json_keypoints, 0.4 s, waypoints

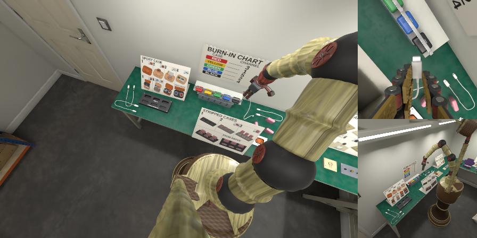R 632 -50 318, 17 -2 -99, 83 -54 15, 15. Base. Camera 32 210 1093, 33 13 -93, 35 -94 0
{"arm": {"points": [611.9, -47.4, 435.8, 617.6, -40.7, 314.9, 646.3, -59.5, 320.2]}, "base": [0.0, 0.0, 0.000]}

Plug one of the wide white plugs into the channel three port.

{"arm": {"points": [610.2, 28.2, 355.1, 614.8, 37.1, 235.1, 626.4, 20.2, 236.1]}, "base": [0.1, 0.1, 0.000]}
